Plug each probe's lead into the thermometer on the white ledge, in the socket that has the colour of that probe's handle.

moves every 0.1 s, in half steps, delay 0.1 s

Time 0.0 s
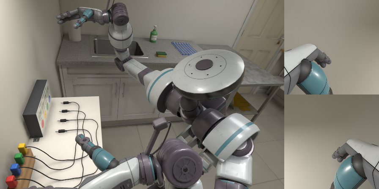C537 R422568466437528428426505567119t521486652i530630654m506630655e488651545 L468590303412521542542494591119t521513652i530370654m506370654e570670250

hold
B497501500
B490505500
B479510500
B469515500
B460519500
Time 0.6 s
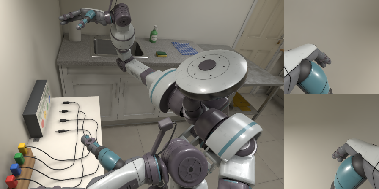C537 R426569467437528428426505567119t521486652i530630654m506630655e492651546 L473591303412521542542494591119t521513652i530370654m506370654e574670251

B452523500
B446525500
B442527500
B439528500
B439529499
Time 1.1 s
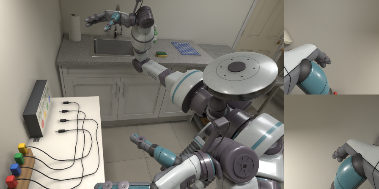C537 R458568471437528428426505567119t521486652i530630654m506630655e520651550 L504591308412521542542494591119t521513652i530370654m506370654e602670255

B440528499
B444527500
B449524500
B456521500
B463517500
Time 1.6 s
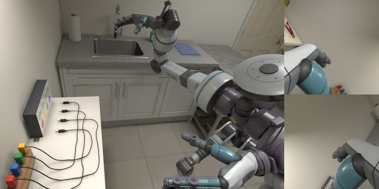C537 R491568477437528428426505567119t521486652i530630654m506630655e554651555 L538590313412521542542494591119t521513652i530370654m506370654e636670260

B473513500
B483508500
B493503500
hold
hold
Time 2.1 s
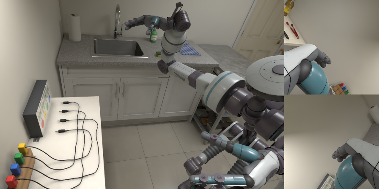C537 R503568478437528428426505567119t521486652i530630654m506630655e568651557 L549590314412521542542494591119t521514652i530370654m506370654e650670262

hold
hold
hold
hold
hold
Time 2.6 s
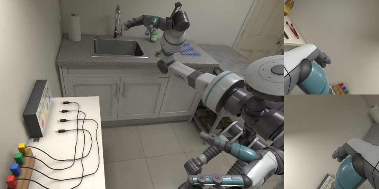C537 R502568478437528428426505567119t521486652i530630654m506630655e568651557 L548590314412521542542494591119t521514652i530370654m506370654e650670262

hold
Ri499500500m500492500
Ri496500500m500468494
Ri493500499m501438471
Ri493500499m502435445
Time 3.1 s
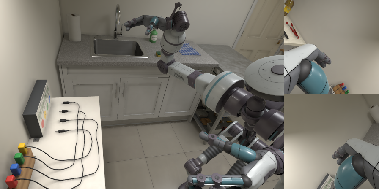C537 R502568478437528428426505567112t521486652i528629654m506610652e568651557 L548590314412521542542494591119t521514652i530370654m506370654e650670262

Rm502459451
Rm502485471
Rm501497491
Rm501499493
hold
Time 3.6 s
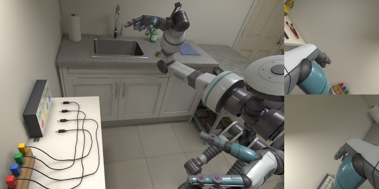C537 R502568478437528428426505567085t521486652i522629653m508555598e568651557 L548590314412521542542494591119t521514652i530370654m506370654e650670262

hold
hold
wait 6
R487506494500502498500t500503501i500490502
R470514487503504496500t500506501i500487502
R454524481505508495500t500509501i500485501
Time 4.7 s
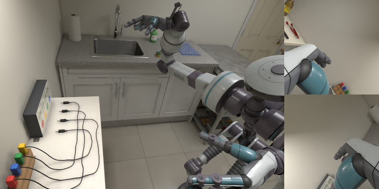C537 R501569478436528428426505567084t521487652i522628653m509555593e568650557 L548590314412521542542494591119t521514652i530370654m506370654e650670262

R443530475505510493500t500511500i500488500
R435532472505512491500t500511500i500489500
R430538469505512491500t500511500i500489496
R428540467505514491500t500511500i501489491
R426542465506514489500t500510499i502490485
